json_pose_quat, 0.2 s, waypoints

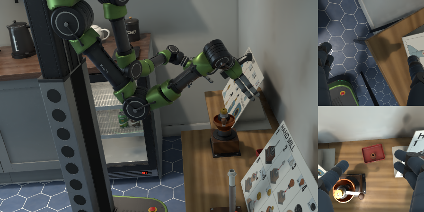R 674 -88 334, 57 12 -81, 21 -98 0, 79, tips 0 -49 145, 12 48 146, -12 48 147. L 393 571 68, 38 18 -91, 88 -37 30, 126, tips 0 75 145, 12 -74 147, -12 -74 147. Base. Camera 670 -1432 974, -23 86 -45, 97 20 -10
{"right": {"position": [0.674, -0.088, 0.334], "rotation": [0.033, -0.946, -0.101, -0.307], "gripper": 0.079, "thumb": [0.000, -0.049, 0.145], "index": [0.012, 0.048, 0.146], "middle": [-0.012, 0.048, 0.147]}, "left": {"position": [0.393, 0.571, 0.068], "rotation": [0.036, 0.799, 0.561, 0.215], "gripper": 0.126, "thumb": [0.000, 0.075, 0.145], "index": [0.012, -0.074, 0.147], "middle": [-0.012, -0.074, 0.147]}, "base": [0.000, 0.000, 0.000]}

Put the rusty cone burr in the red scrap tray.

{"done": true}
